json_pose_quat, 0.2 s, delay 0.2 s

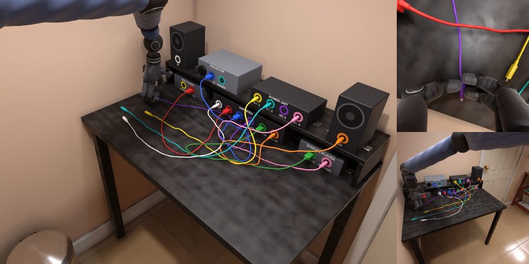R 864 -616 13, 1 5 -100, -85 52 2, 0, tips 0 -14 158, 15 5 160, -15 12 160. Base. Camera -411 -650 775, 80 -10 -60, -12 -99 1
{"arm": {"position": [0.864, -0.616, 0.013], "rotation": [0.017, -0.490, 0.871, 0.020], "gripper": 0.000, "thumb": [0.000, -0.014, 0.158], "index": [0.015, 0.005, 0.160], "middle": [-0.015, 0.012, 0.160]}, "base": [0.000, 0.000, 0.000]}

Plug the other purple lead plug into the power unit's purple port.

{"arm": {"position": [0.863, -0.616, 0.032], "rotation": [0.018, -0.492, 0.870, 0.023], "thumb": [0.000, 0.003, 0.147], "index": [0.015, -0.010, 0.151], "middle": [-0.015, -0.003, 0.151]}}
